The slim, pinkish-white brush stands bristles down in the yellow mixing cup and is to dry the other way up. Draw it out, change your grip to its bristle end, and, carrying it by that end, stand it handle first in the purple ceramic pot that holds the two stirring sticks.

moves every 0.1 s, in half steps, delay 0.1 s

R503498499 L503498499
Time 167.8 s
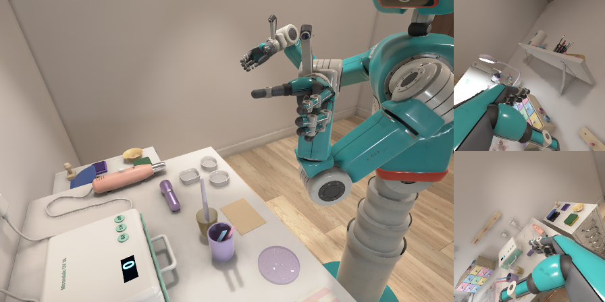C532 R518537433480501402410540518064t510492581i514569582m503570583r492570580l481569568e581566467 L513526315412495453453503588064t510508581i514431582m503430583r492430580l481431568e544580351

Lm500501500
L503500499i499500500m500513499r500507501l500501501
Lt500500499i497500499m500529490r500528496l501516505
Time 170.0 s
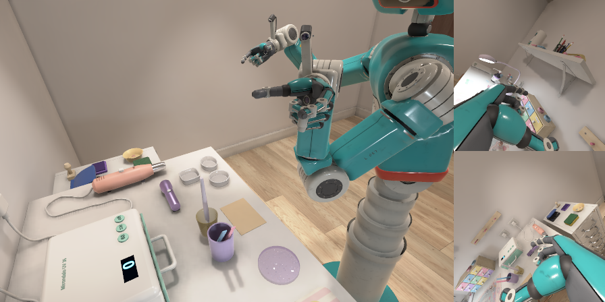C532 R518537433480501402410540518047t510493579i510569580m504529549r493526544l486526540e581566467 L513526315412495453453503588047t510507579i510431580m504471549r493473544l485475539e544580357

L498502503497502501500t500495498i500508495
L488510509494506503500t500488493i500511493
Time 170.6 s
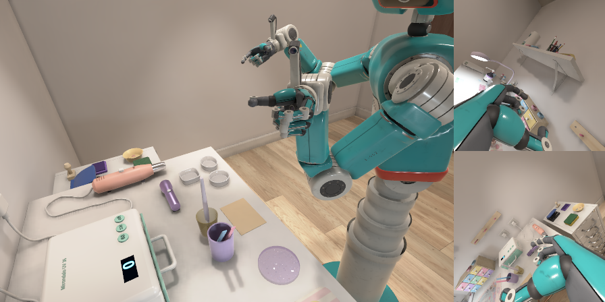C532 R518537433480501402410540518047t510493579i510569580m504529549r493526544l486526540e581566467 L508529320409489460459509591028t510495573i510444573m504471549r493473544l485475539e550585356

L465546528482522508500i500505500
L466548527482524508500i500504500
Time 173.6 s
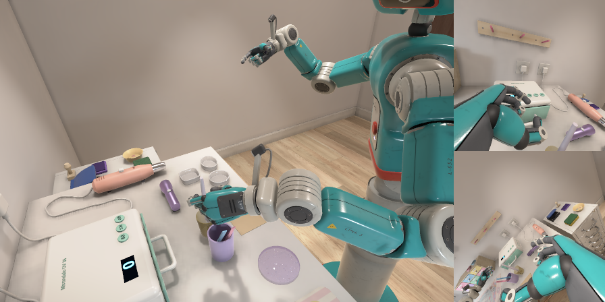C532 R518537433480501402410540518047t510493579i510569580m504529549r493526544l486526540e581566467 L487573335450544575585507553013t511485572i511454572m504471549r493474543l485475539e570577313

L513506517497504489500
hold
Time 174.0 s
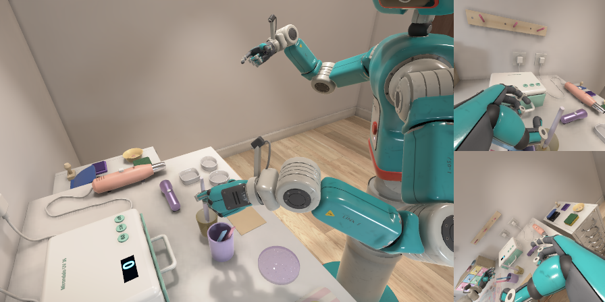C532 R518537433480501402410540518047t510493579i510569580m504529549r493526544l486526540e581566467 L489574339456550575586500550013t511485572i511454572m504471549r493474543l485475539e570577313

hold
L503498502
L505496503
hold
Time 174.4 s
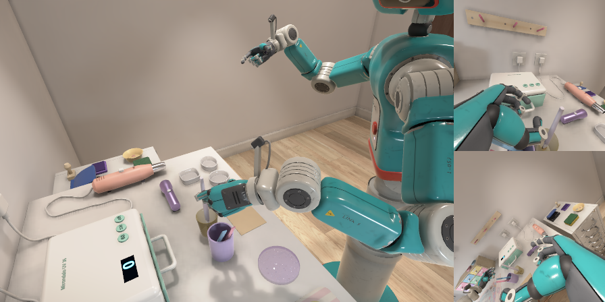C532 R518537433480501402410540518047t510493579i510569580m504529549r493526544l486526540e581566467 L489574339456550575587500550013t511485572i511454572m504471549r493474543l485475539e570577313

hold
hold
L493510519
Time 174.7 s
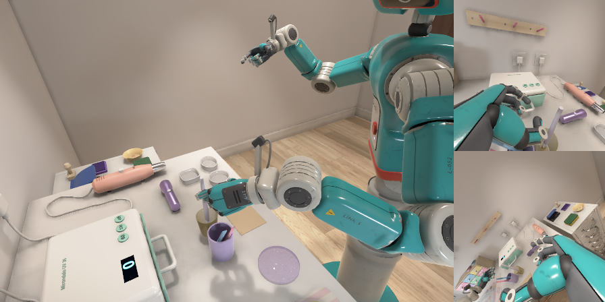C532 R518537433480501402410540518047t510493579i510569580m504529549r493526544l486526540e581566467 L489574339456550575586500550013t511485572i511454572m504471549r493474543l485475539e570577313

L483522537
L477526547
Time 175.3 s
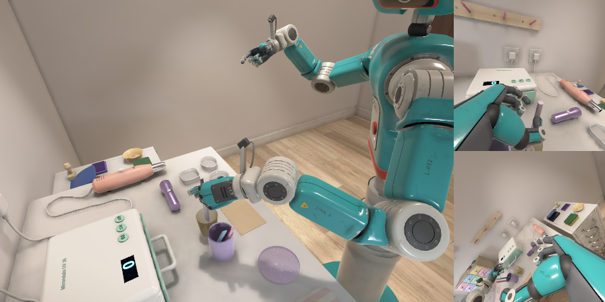C532 R518537433480501402410540518047t510493579i510569580m504529549r493526544l486526540e581566467 L483581350456550575587500550013t511485572i511454572m504471549r493474543l485475539e564581320

hold
hold
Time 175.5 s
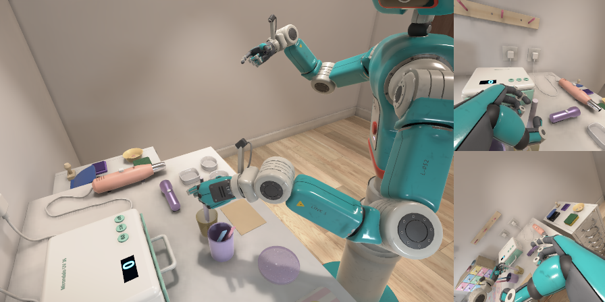C532 R518537433480501402410540518047t510493579i510569580m504529549r493526544l486526540e581566467 L483581351456550575587500550013t511485572i511454572m504471549r493474543l485475539e564581320

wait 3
L501498498
hold
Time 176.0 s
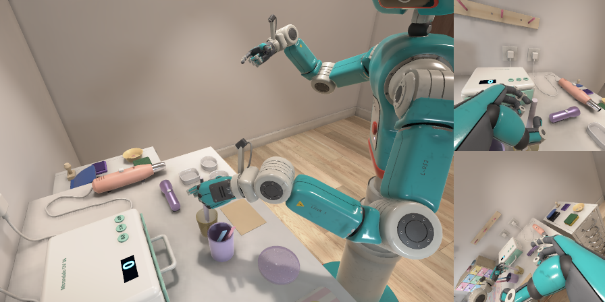C532 R518537433480501402410540518047t510493579i510569580m504529549r493526544l486526540e581566467 L483581351456550575587500550013t511485572i511454572m504471549r493474543l485475539e564581320

L503498499
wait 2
Rt500505498i500492495 Lt500493500i500504500
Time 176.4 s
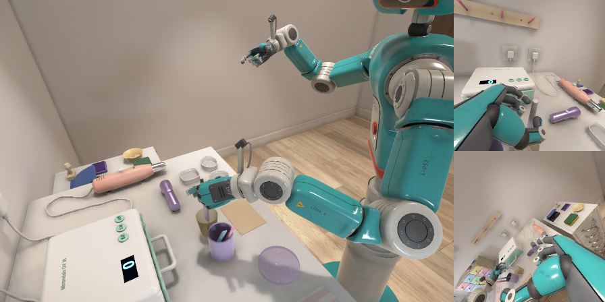C532 R518537433480501402410540518047t510493579i510569580m504529549r493526544l486526540e581566467 L483581351456550575586501550013t511485572i511454572m504471549r493474543l485475539e563581320

Rt500512493i500489493 L503496502
Ri500489493 Li500504500
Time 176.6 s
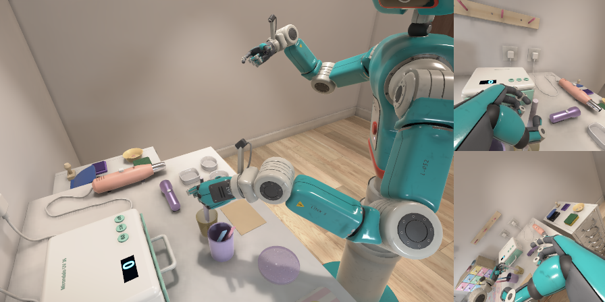C532 R518537433480501402410540518041t510495579i510564578m504529549r493526544l486526540e581566467 L483581351456550575586500550009t511482572i511455573m504471549r493474543l485475539e563581320

Rt500509494i500491496 Lt500498500i500505500
Rt500510498i500491499
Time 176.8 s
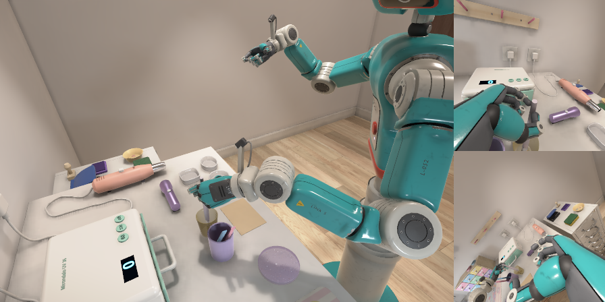C532 R518537433480501402410540518028t510505573i510556573m504529549r493526544l486526540e581566467 L483581351456550575587501550004t511478572i511458573m504471549r493474543l485475539e563581320

Rt500506499i500495500 Lt500501500i500505500
Ri501495500 Lt500504500i501505500
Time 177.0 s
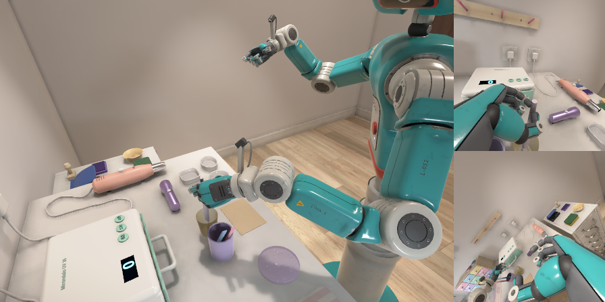C532 R518537433480501402410540518020t510510572i510551573m504529549r493526544l486526540e581566467 L483581351456550575587500550003t511479572i512461573m504471549r493474543l485475539e563581320

Ri500496500 Lt500504500i501505500
Rt500501500 Li501505500
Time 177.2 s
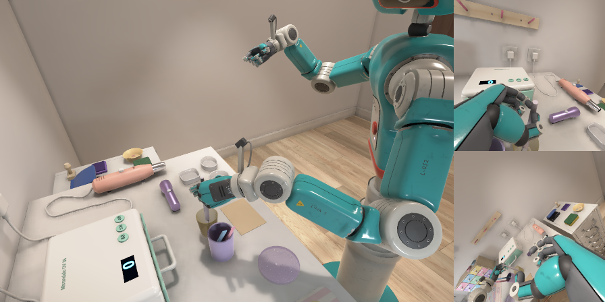C532 R518537433480501402410540518018t510511572i511549573m504529549r493526544l486526540e581566467 L483581351456550575587500550004t511481572i512464573m504471549r493474543l485475539e563581320

R503500499i500498500 L503498499t500496499i500501499
R499504495505500503500t500502500 L503490499t501492498i501503498m500500498r500500499l501499499
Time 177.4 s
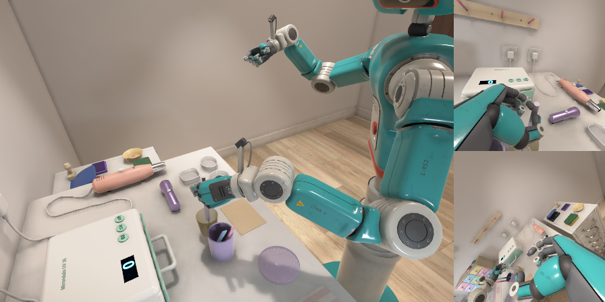C532 R518537433480501402410540518017t510511572i511547573m504529549r493526544l486526540e581566467 L483581351456550575587500550004t511482572i513466573m504471549r493474543l485475539e563581320

R493508489510500506500t501505499i501495498m500500499r500500499l500500499 L503478499t501492498r500500498l501500498
R483514478517500507500t501503500i500500499m500500499 L503458499i501504498m500500498
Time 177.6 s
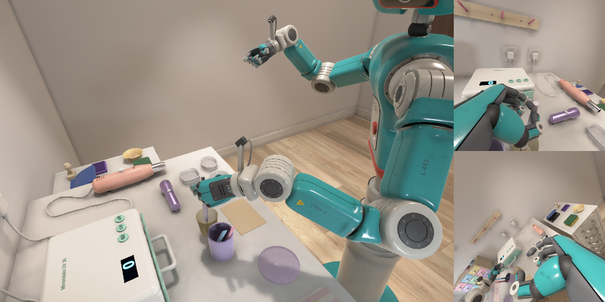C532 R517538432480503402410538519016t510512572i511547573m504529549r493526544l486526540e581566467 L483580351456550575587501550001t511479572i513465573m504471548r493473543l486474539e563581320

R474520469520500509500i500501500m500499500 L503440502m500500498r500500498l500500498
R470524464522498510500m500500501 L504428514m500500498r500500498
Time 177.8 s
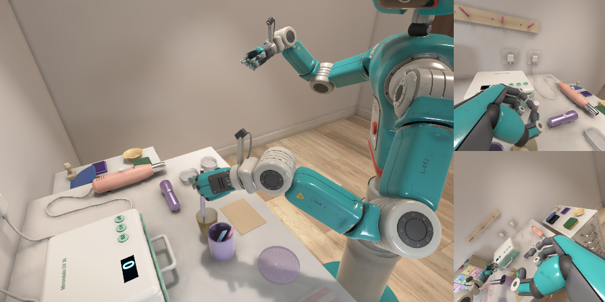C532 R513541428480511403408533522013t511515572i511546572m504529549r493526543l486526539e578566465 L483573351456550575586500550000t511478572i514465573m504471547r493474541l486474537e561579319

R470524464522500510500 L506424529m500500498
R470524464522500510500r500500501 L509428552501498498500
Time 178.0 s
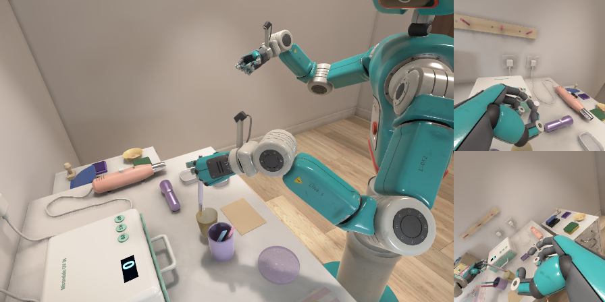C532 R510544424480518404407528524013t511515572i511547573m504529549r493526543l485526539e575566463 L483565354456550575586500550000t511478572i514465573m504471546r493474540l486474536e557576319

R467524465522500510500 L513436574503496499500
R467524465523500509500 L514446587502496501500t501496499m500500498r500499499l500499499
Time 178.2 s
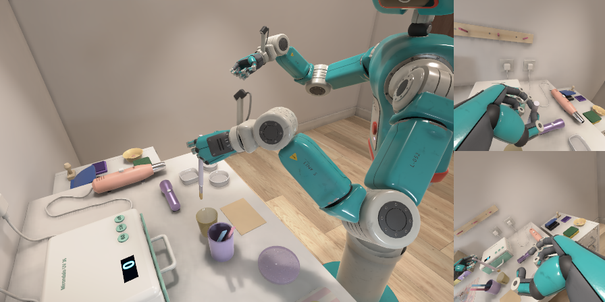C532 R506547420480525405406522526013t511515572i511547573m504529550r493526544l486526539e573566460 L484558362456550574586499552000t511478572i514465573m504471545r493474540l486474536e551575323

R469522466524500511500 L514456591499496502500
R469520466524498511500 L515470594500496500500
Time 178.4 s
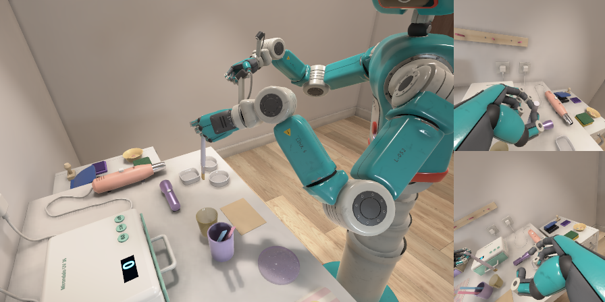C532 R502550417478532408405516528013t511515572i511547573m504529550r493526544l486526539e570566458 L485553371454550573585500553000t511478572i514466572m504471544r493473539l486473536e545574329

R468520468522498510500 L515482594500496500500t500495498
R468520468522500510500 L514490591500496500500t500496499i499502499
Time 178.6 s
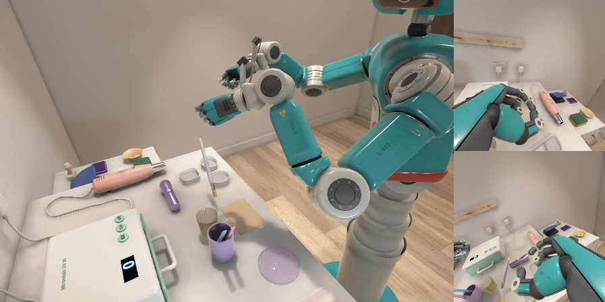C532 R499552414478538410405511528013t511515572i511547573m504529550r493526544l486526539e568565457 L486552379453550573584500554000t512476571i514468571m504471543r493473539l486473535e543573333

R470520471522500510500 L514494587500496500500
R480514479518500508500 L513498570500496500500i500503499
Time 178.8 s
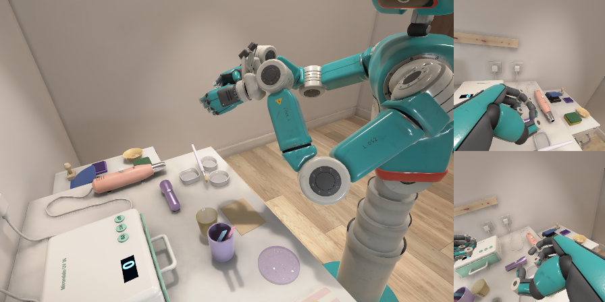C532 R494555410476546414404504528013t511515572i511547573m504529550r493526544l486526539e564564452 L488551391452550572583500556000t511475571i513468572m504471543r493473539l486473535e538573345

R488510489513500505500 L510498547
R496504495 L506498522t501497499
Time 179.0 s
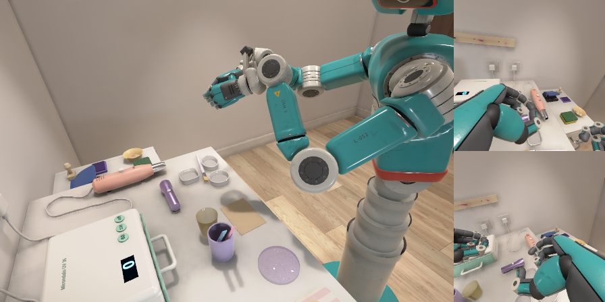C532 R493556409476549416404501529013t511515572i511547573m504529550r493526544l486526539e564564451 L488551396451550571582500557000t511475571i513468572m504471543r493473539l486473535e538572348

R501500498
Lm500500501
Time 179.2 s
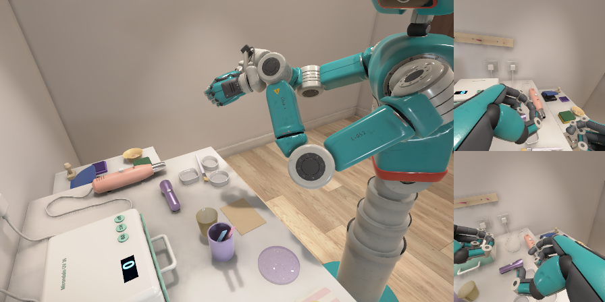C532 R492556409475550417404500529013t511515572i511547573m504529550r493526544l486526539e563564451 L488551397451550571582500557000t511475572i513468572m504471543r493473539l486473535e537572350

L503500499t500497499
R504506514 L502506501496502500500r500500501l501500501
R506518534500502500500 L500516504488506500500m500500501
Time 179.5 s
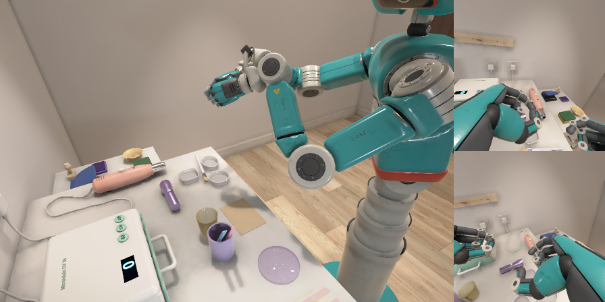C532 R492557409475550417404500528013t511515572i511547573m504529550r493526544l486526539e564564451 L488551397452551571583500556000t511474572i513468572m504471544r493473539l486473535e538572350

R507530560500504500500 L496536507478510499500
R508542581500504500500 L492554509470514499500
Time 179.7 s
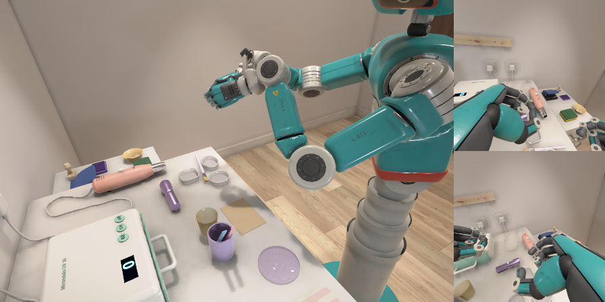C532 R492560415474550417405500530013t511515572i511547573m504529550r493526544l486526539e566565454 L488555398454557569585504553000t511474572i513468572m504471545r493473540l486473536e538573349

R509548593500506500500 L489562512466516499500
R509548593500506500500 L487566511466516499500
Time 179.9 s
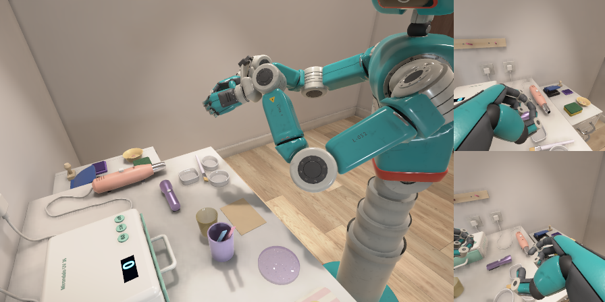C532 R493565426473550418405500532013t511515572i511547573m504529550r493526544l486526539e570567458 L486562399458565564588510547000t511474572i513468572m504471545r493473540l486473536e539574348

R508544586500504500500 L486568508466516499500
R507540576502504501500 L485566505466516499500
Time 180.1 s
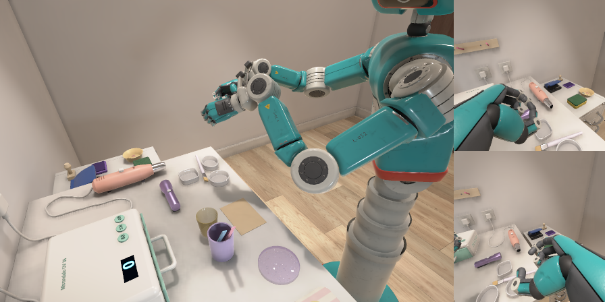C532 R493569433472550418406500533013t511515572i511547573m504529550r493526544l486526539e572567459 L485568400461571559590514542000t511474572i513468572m504471545r493473540l486473536e539574348

R507530555502504501500 L485566505466514499500
R506518534 L485566505466514499500
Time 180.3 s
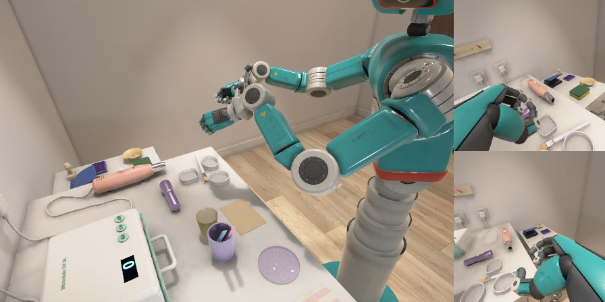C532 R494574441470550419406500535013t511515572i511547573m504529550r493526544l486526539e574568460 L483576401465578551592519534000t511474572i513468572m504471545r493473540l486473536e539574348

R504508516 L486564504466516499500e493492508
L486562501466516499500
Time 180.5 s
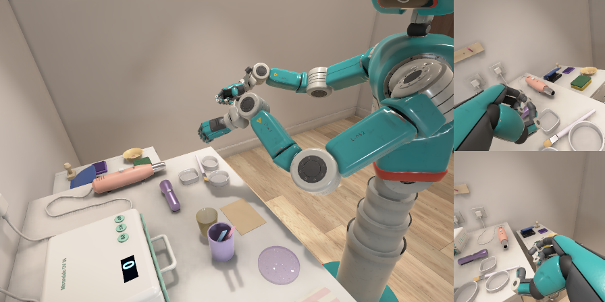C532 R494575444470550419406500535013t511515572i511547573m504529550r493526544l486526539e575568461 L482583401468585543594522527000t511474572i513468572m504471545r493473540l486473536e539575348

L485562498466516499500i500502499
L487558499466516499500t501498499
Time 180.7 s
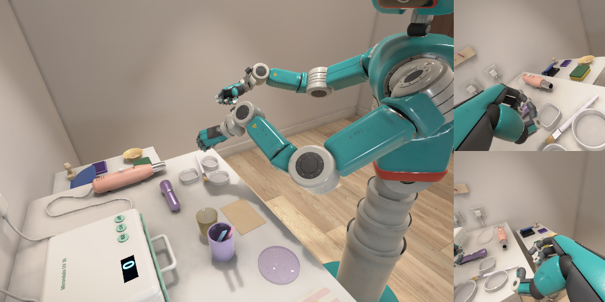C532 R494575445470550419406500535013t511515572i511547573m504529550r493526544l486526539e575568461 L479592401471591531596525516000t511474572i513468572m504471545r493473540l486473536e539574350

L489546498470514499500
L495530497478510499500
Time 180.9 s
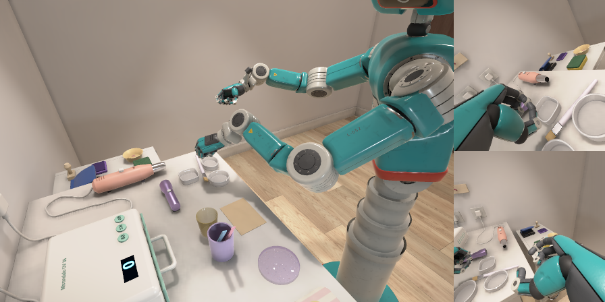C532 R494575444470550419406500535013t511515572i511547573m504529550r493526544l486526539e575568461 L478597401473593523596526509000t511474572i513468572m504471545r493473540l486473536e538574351

L499516497487506499500
hold
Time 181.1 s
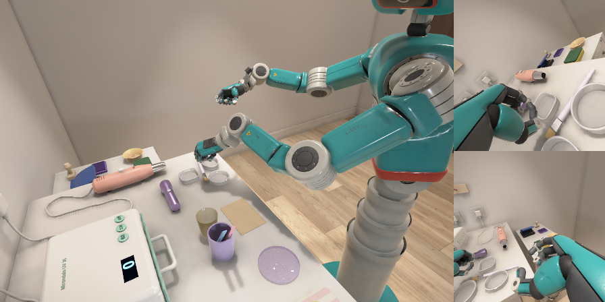C532 R494575444470550419406500535013t511515572i511547573m504529550r493526544l486526539e575568461 L477600401474595517597526504000t511475572i513468572m504471545r493473540l486473536e538573352

hold
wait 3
R505496496
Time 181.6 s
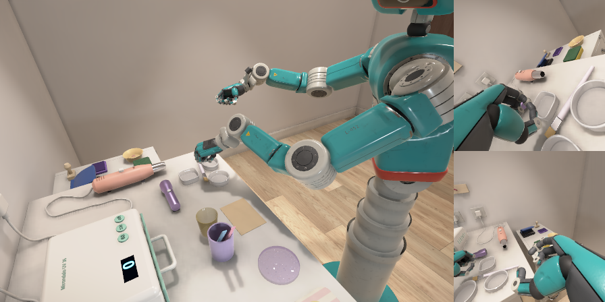C532 R494575444470550419406500535013t511515572i511547573m504529550r493526544l486526539e575568461 L477600401474595516597526503000t511475572i513468572m504471545r493473540l486473536e538573352

hold
hold
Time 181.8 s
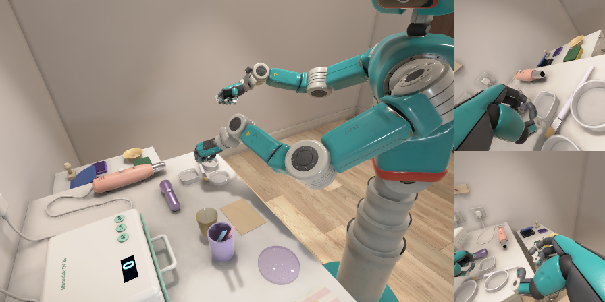C532 R494575444470550419406500535013t511515572i511547573m504529550r493526544l486526539e575568461 L477600401474595516597526503000t511475572i513468572m504471545r493473540l486473536e538573352

Lt500498499i500501499
Lt504496499i500498502m500500502
Lt517489499i498479508m499501513r500503504l501501502
Lt527480494i500456504m498481534r499495527l500501512
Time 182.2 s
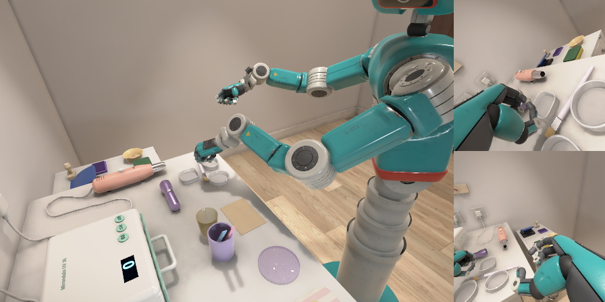C532 R494575444470550419406500535013t511515572i511547573m504529550r493526544l486526539e575568461 L477600401474595516597526503000t512474572i513467573m504471545r493473540l486473536e538573352

Lt526472486i504446492m498446532r496466539l495488529
Lt514469479m499431511r495436523l488459527
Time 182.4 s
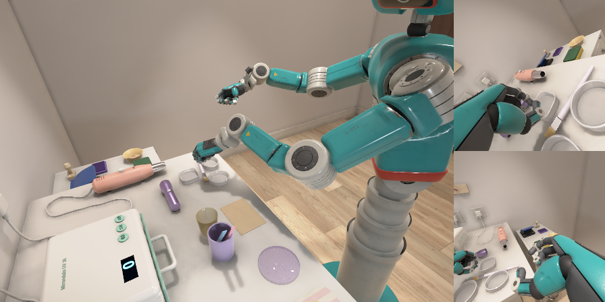C532 R494575444470550419406500535013t511515572i511547573m504529550r493526544l486526539e575568461 L477600401474595516597526503000t527466572i511448580m504472560r494476548l487475540e538573352

Lt501474481i505481489m500447492r496436499l487445507
Lt497484487i502494495r498460485l490459494
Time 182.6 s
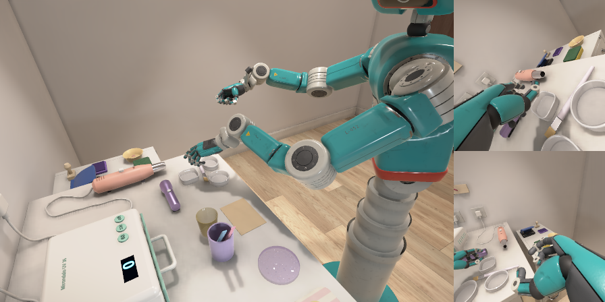C532 R494575444470550419406500535013t511515572i511547573m504529550r493526544l486526539e575568461 L477600401474595516597526503018t543448561i515414572m502426583r490445580l482463565e538573352

Lt495493494i500502502m501496497r500487491l498483491
Lt497505504i495519513m500520510r500506504l500497497
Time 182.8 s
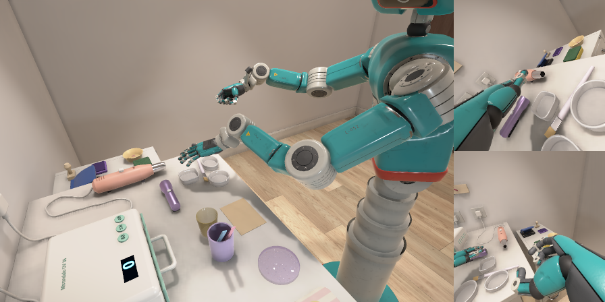C532 R494575444470550419406500535013t511515572i511547573m504529550r493526544l486526539e575568461 L477600401474595516597526503017t540433549i517409568m503403572r488407567l473423560e538573352

Lt494516509i494541517m500550507r502539513l503517508
Lt487526509i496552511m501563482r504562495l508543503
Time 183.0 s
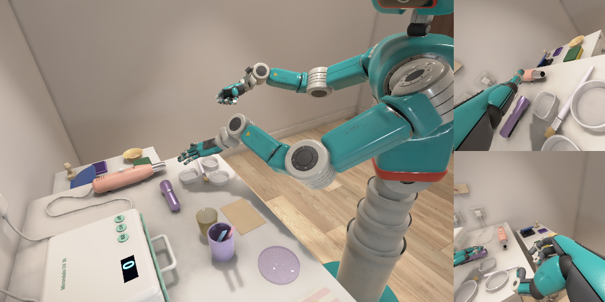C532 R494575444470550419406500535013t511515572i511547573m504529550r493526544l486526539e575568461 L477600401474595516597526503008t538435551i514419576m503414579r489411570l474423560e538573352

Lt479531501i499542502m501546470r505556474l511549484
Lt482525498m501520473r502530468l508534473
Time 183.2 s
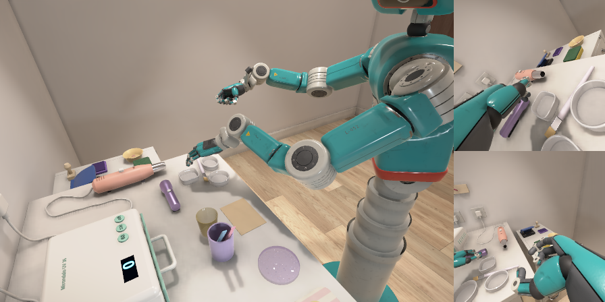C532 R494575444470550419406500535013t511515572i511547573m504529550r493526544l486526539e575568461 L477600401474595516597526503000t530450558i511453585m503462570r493457574l479452568e538573352

Lt488515496l505512477
Lt495506498i500502500m500501495l502501490
